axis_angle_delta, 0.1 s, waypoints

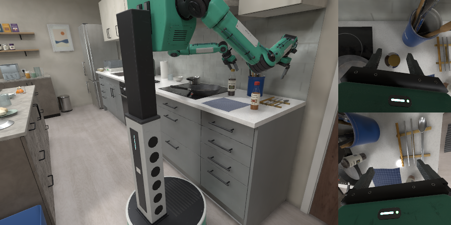R 718 -334 214, 15 32 -93, -13 -93 -34, 110. L 765 -10 220, 55 -16 -82, -31 -95 -2, 64. Base. Camera -603 -831 414, 59 73 -34, 76 -65 -5

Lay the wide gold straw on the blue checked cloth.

right position: 0.0 0.0 0.0; rotation: -0.82 0.48 0.32 0.5
left position: -0.9 0.3 2.7; rotation: -0.08 -0.92 0.38 0.2
base: 0.0 0.0 0.0
